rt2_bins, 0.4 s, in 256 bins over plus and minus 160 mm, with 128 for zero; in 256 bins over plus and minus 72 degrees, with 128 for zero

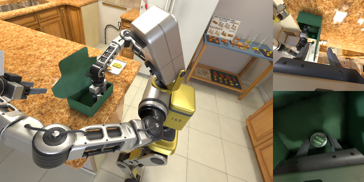R 387 -24 20, 0 0 -100, -13 -99 0, 62. L 530 210 251, -9 -76 -65, 99 -12 0, 60. Base. Camera 77 496 677, 11 -71 -69, -95 -28 13

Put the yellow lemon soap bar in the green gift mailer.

0 124 123 192 128 128 128 111 128 128 128 128 128 128 116 128 128 128
